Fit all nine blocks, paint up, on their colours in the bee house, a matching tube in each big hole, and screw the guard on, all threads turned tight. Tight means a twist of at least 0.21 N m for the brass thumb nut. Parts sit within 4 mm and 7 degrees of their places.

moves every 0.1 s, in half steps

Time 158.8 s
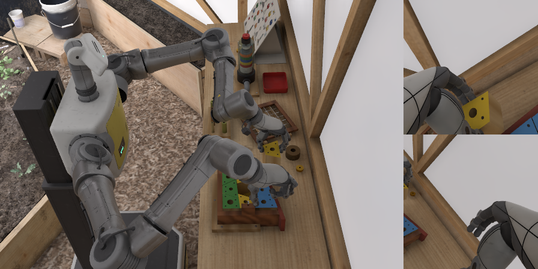C543 R526734428500600500595500531065t512510634i525592635m507592635r489543571e432722382 L539776511500600500400500493048t513484634i526420635m507419636r489453560e495722601

L430470401499510498500t501477496
L415472414498510499500t501477496
L415476435498508499500t501477496
L422486454500508500500t502477496e498486455
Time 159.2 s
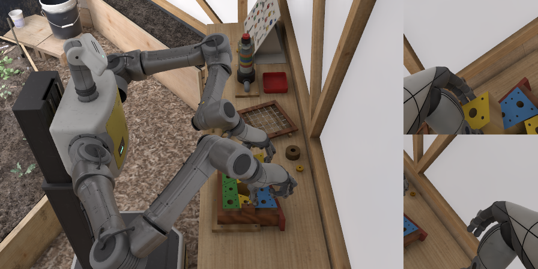C543 R526733428500600500595500531065t512510634i525592635m507592635r489543571e432722382 L522771494501600499400501499048t513484634i526420635m507419636r489453560e496719586

L439508470t502477496
L457532481t502477496
L477544492498502501500t502477496
L489542499t502477496
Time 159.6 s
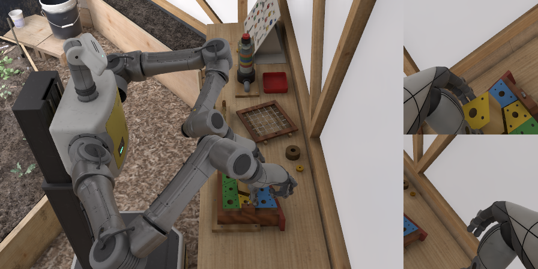C543 R526733428500600500595500531065t512510634i525592635m507592635r489543571e432721382 L515778490501600499400501501048t513484634i526420635m507419636r489453560e496721581

L496524501t502477496
Lt502477496
Lt502477496
L497498503t502477496
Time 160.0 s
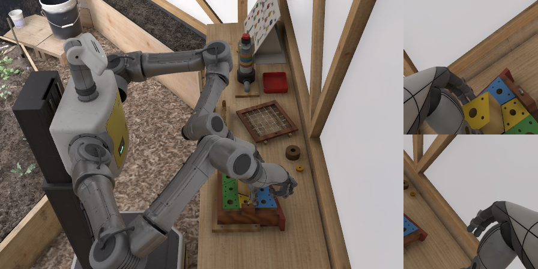C543 R526733428500600500595500531065t512510634i525592635m507592635r489543571e432721382 L515780490501600499400501502048t513484634i526420635m507419636r489453560e496724581

Lt502477496
Lt502477496
L501500502502498499500t502477496
L500504500t502477496m499512496
L498506501t502477496
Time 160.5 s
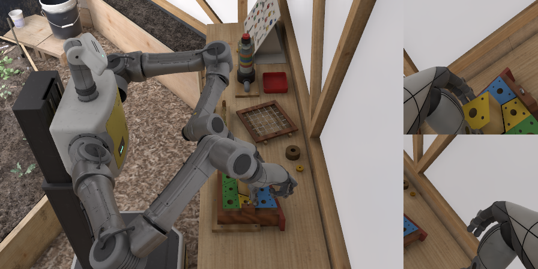C543 R526733428500600500595500531065t512510634i525592635m507592635r489543571e432721382 L515780490501600500400501501048t513484634i526420635m507419636r489453560e496724580

L496510501t502477496
L497510503t502477496
L497506503t502477496
Lt502477496
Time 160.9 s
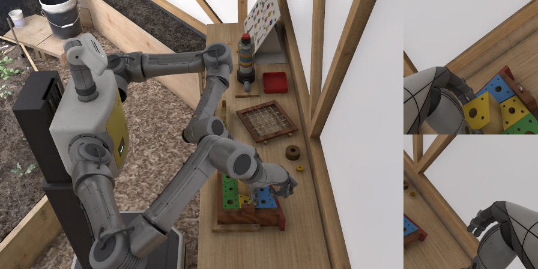C543 R526733428500600500595500531065t512510634i525592635m507592635r489543571e432721382 L515783490501600500400501501048t513484634i526420635m507419635r489453560e496725580

Lt502477496
Lt502477496
L499500502t501477496
L499514502t501477496
L499530502t501477496e501518496
